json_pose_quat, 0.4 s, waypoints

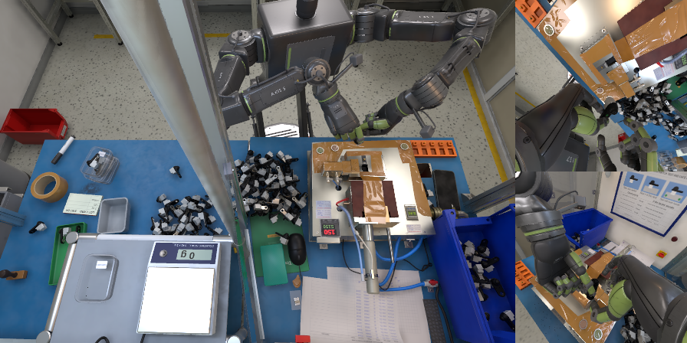R 424 39 275, 2 43 -90, 99 10 6, 41, tips 15 9 117, 15 85 118, 6 44 75, -10 40 66, -22 40 59. L 416 60 248, -19 -89 -40, 2 -41 91, 0, tips 15 -38 124, 16 -56 126, 6 -44 68, -10 -42 60, -21 -40 55. Base. Camera 814 -322 1014, -41 7 -91, 24 97 -3
{"right": {"position": [0.424, 0.039, 0.275], "rotation": [0.140, -0.650, -0.728, -0.169], "gripper": 0.041, "thumb": [0.015, 0.009, 0.117], "index": [0.015, 0.085, 0.118], "middle": [0.006, 0.044, 0.075], "ring": [-0.010, 0.040, 0.066], "little": [-0.022, 0.040, 0.059]}, "left": {"position": [0.416, 0.060, 0.248], "rotation": [0.539, 0.837, -0.046, -0.086], "gripper": 0.000, "thumb": [0.015, -0.038, 0.124], "index": [0.016, -0.056, 0.126], "middle": [0.006, -0.044, 0.068], "ring": [-0.010, -0.042, 0.060], "little": [-0.021, -0.040, 0.055]}, "base": [0.000, 0.000, 0.000]}

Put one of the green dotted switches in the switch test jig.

{"right": {"position": [0.423, 0.033, 0.277], "rotation": [0.141, -0.649, -0.727, -0.172], "middle": [0.006, 0.043, 0.074], "ring": [-0.010, 0.039, 0.066], "little": [-0.021, 0.040, 0.059]}, "left": {"position": [0.415, 0.053, 0.249], "rotation": [0.537, 0.838, -0.046, -0.085], "thumb": [0.016, -0.043, 0.123], "index": [0.017, -0.051, 0.124]}, "base": [0.001, 0.003, -0.001]}
